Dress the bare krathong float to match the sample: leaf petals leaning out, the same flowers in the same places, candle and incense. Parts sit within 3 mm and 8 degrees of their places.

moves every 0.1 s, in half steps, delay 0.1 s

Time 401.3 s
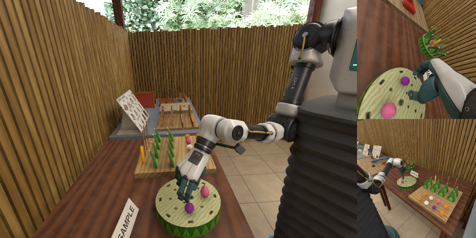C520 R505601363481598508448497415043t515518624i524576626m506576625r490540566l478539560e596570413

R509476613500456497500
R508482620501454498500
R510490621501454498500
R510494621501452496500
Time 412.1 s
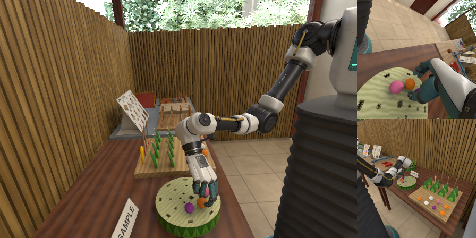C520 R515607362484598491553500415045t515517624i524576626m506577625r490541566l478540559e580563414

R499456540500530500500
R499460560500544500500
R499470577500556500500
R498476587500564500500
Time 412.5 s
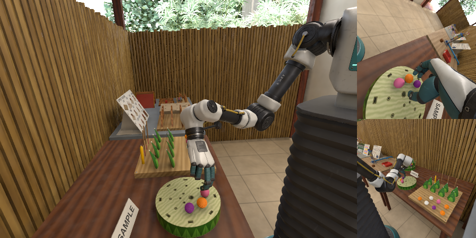C520 R514599374482598496525501403045t515517624i524576626m506577625r490541566l478540559e584565431

R497484589500566500500
R497488589500566500500
R497490589500568500500
R496492588500568500500
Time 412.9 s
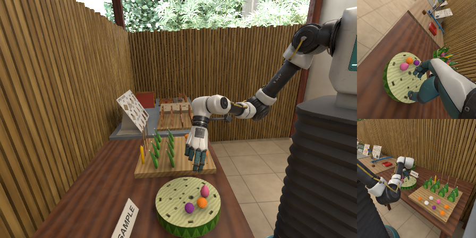C520 R513597394483598505476501403045t515517624i524576626m506577625r490541566l478540559e592561456

R496494588500568500500
R496494588500568500500
R496496588500568500500
R493496588502568501500
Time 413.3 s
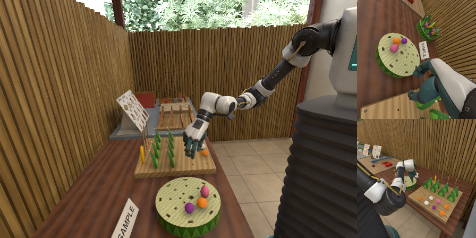C520 R513596414487598512432500426045t515517624i524576626m506577625r490541566l478540559e598551475

R493498588502568501500
R493498588500568500500
R493500591501568498500
R493500591501568498500
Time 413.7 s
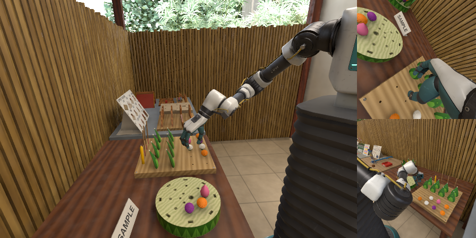C520 R511596434495598517405501467045t515517624i524576626m506577625r490541566l478540559e597538486

R493502591500568500500
R493502591502570501500
R493502591502570501500
R493502591500568500500
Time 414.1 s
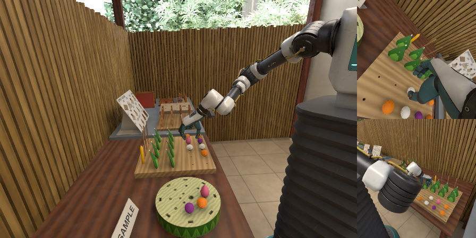C520 R510597453503598517401500517045t515517624i524576626m506577625r490541566l478540559e593527491

R495502592501568498500
R495504592501568498500
R493506591500568500500
R495508592500568500500
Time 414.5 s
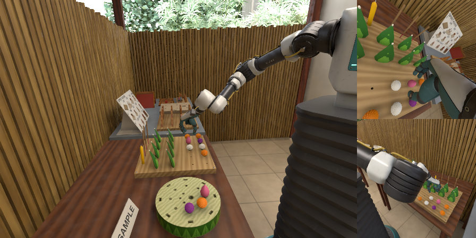C520 R509599473511599513422501563045t515517624i524576626m506577625r490541566l478540559e590523491

R496510590501566498500
R496514588501564498500
R496518578502558501500
R498522564502548501500
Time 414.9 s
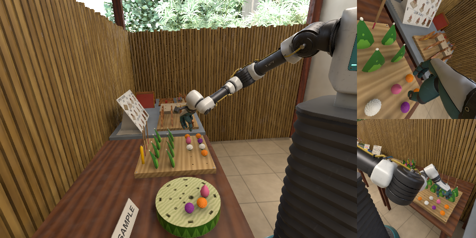C520 R508602492516598506459501591045t515517624i524576626m506577625r490541566l478540559e588533486

R500526546501536498500
R501528528501524498500
R501522511500512500500
R502514501
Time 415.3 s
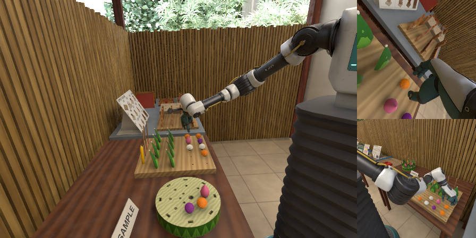C520 R508608500518598503478501597045t515517624i524576626m506577625r490541566l478540559e585541478

R501504498502500501500
hold
hold
hold
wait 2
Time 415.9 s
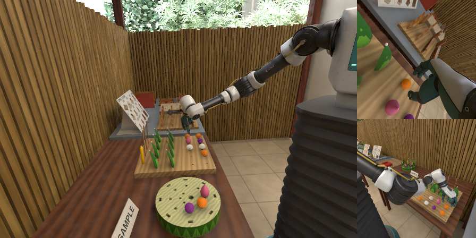C520 R508609500517598503478501597045t515517624i524576626m506577625r490541566l478540559e585542477

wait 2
R500500497
R500508497
R501520498
R500528500502500501500
R501530498
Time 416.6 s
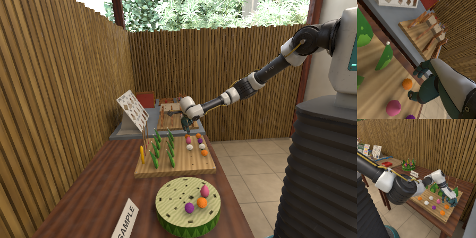C520 R507612500517598503478501597045t515517624i524576626m506577625r490541566l478540559e585545473

R500528497t500505500i500494500m501495500
R501520498
R501510498t500505500i500493500m500495500
R501502498t500505500i500493500m500495500
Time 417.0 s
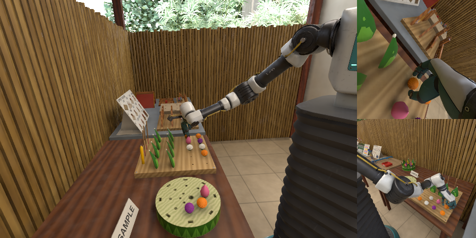C520 R507618500517598504478500597036t515521625i524571626m507572625r490541566l478540559e584549469

Rt500504500i500493500m500495500
Rt500504500i500493499m500495500
Rt500499500i499498499m500498500
Rt500506499i499496499r500500499
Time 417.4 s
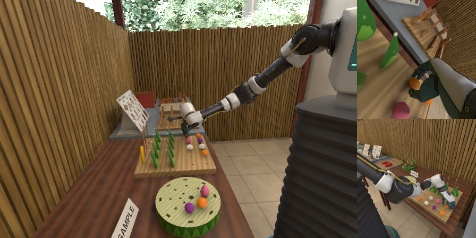C520 R507619500517598504478500597029t515522625i525565626m506568625r490541566l478540559e584549469

Rt501511498i499495499m500498499r500500497l501500498
Rt501515496i499493498m500496498
R502490497t501513497r500500497l501501497
R502482497t501513497i499491498m500494498r500500497
